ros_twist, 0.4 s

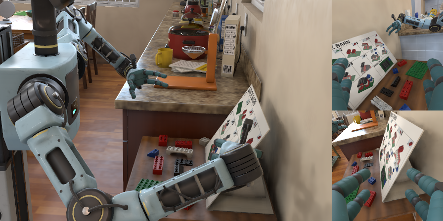R 541 -201 230, 18 92 -35, 95 -25 -18, 53, tips 19 -33 132, 19 36 132, -19 36 132, -19 -36 132. L 336 339 241, 42 -91 -7, -89 -40 -21, 112, tips 19 66 131, 19 -66 131, -19 -66 131, -19 66 131. Base. Camera 303 -1115 682, 6 94 -35, 100 -6 3

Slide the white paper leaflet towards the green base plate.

right_twist: {linear: {x: 0.067, y: 0.107, z: -0.080}, angular: {x: -0.34, y: 0.60, z: 0.02}}
right_gripper: {position: 0.037}
right_thumb: {thumb_x: 0.000, thumb_y: 0.006, thumb_z: -0.002}
right_index: {index_x: 0.000, index_y: -0.011, index_z: -0.002}
right_middle: {middle_x: 0.000, middle_y: -0.011, middle_z: -0.002}
right_ring: {ring_x: 0.000, ring_y: 0.011, ring_z: -0.002}
left_twist: {linear: {x: 0.000, y: 0.000, z: 0.000}, angular: {x: 0.00, y: 0.00, z: 0.00}}
left_gripper: {position: 0.112}
left_thumb: {thumb_x: 0.000, thumb_y: 0.000, thumb_z: 0.000}
left_index: {index_x: 0.000, index_y: 0.000, index_z: 0.000}
left_middle: {middle_x: 0.000, middle_y: 0.000, middle_z: 0.000}
left_ring: {ring_x: 0.000, ring_y: 0.000, ring_z: 0.000}
cmd_vel: {linear: {x: 0.000, y: 0.000}, angular: {z: 0.000}}
